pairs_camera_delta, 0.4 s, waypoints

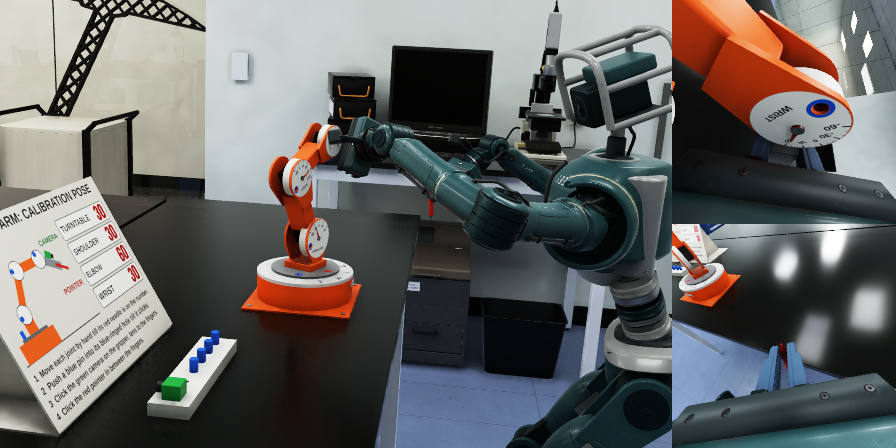R 247 -72 2090, -78 61 -17, -38 -24 89, 11. L -4 -149 1694, -54 2 84, 29 -93 21, 28. Base. Camera 546, 4 -97 -24

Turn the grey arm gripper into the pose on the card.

R: position x=+1 y=+0 z=+2 rotation rx=-0.6 ry=+0.3 rz=+0.3 grip=-10 | L: position x=-10 y=-15 z=+58 rotation rx=+0.8 ry=-15.3 rz=-4.0 grip=-28 | base forward=+0 left=+0 turn_left=+0.0
